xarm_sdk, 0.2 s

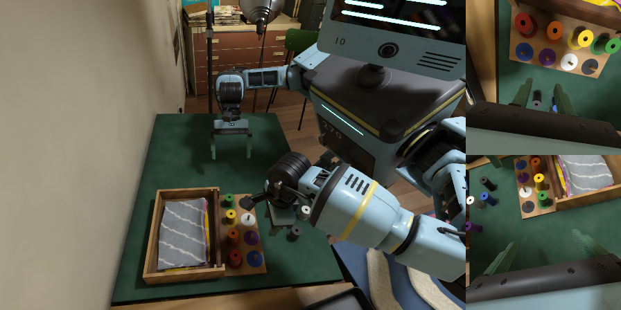R 491 -128 102, 20 53 -83, 93 -36 0, 110. L 506 142 94, 1 0 -100, -37 -93 0, 43. Base. Camera 760 344 643, -36 -61 -70, -89 45 6
right.set_servo_cartesian([491.0, -127.8, 102.0, -179.7, -34.3, 68.7])
right.set_gripper_position(849)
left.set_servo_cartesian([506.5, 142.2, 94.1, -179.9, -0.5, -21.8])
left.set_gripper_position(335)
base.move(0.0, 0.0, 0.0)

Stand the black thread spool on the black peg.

right.set_servo_cartesian([490.9, -127.8, 101.1, -179.7, -34.2, 68.7])
left.set_servo_cartesian([474.6, 154.7, 91.4, -179.9, -0.2, -21.8])
base.move(0.1, -0.2, 0.0)
